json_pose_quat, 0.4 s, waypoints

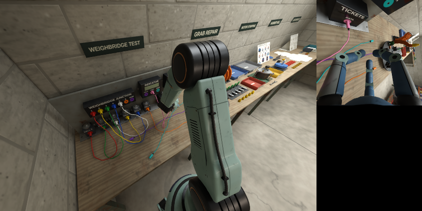R 501 -265 1024, 48 -68 -56, -56 -72 41, 21, tips 0 -19 147, 16 9 147, -16 10 146. Base. Camera 40 167 1567, 62 -38 -69, -52 -85 0
{"arm": {"position": [0.501, -0.265, 1.024], "rotation": [0.316, 0.860, -0.196, 0.349], "gripper": 0.021, "thumb": [0.000, -0.019, 0.147], "index": [0.016, 0.009, 0.147], "middle": [-0.016, 0.010, 0.146]}, "base": [0.000, 0.000, 0.000]}

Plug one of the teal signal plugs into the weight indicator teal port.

{"arm": {"position": [0.548, -0.383, 0.952], "rotation": [0.344, 0.840, -0.272, 0.320], "gripper": 0.022, "index": [0.016, 0.009, 0.146], "middle": [-0.016, 0.009, 0.146]}}
